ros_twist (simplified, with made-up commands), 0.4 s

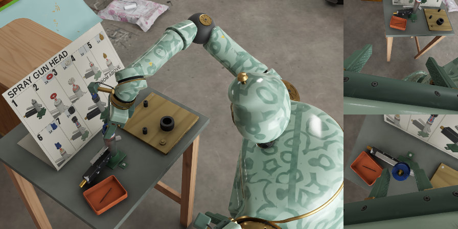R 602 -64 159, 37 14 -92, 34 -94 0, 46. L 276 272 317, 61 -45 -65, -59 -80 -1, 110. Base. Camera 213 651 1125, 17 -64 -75, -96 -27 1

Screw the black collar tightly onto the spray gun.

right_twist: {linear: {x: 0.001, y: 0.000, z: 0.025}, angular: {x: 0.00, y: 0.00, z: 0.00}}
right_gripper: {position: 0.046}
left_twist: {linear: {x: 0.000, y: 0.000, z: 0.000}, angular: {x: 0.00, y: 0.00, z: 0.00}}
left_gripper: {position: 0.110}
cmd_vel: {linear: {x: 0.000, y: 0.000}, angular: {z: 0.000}}
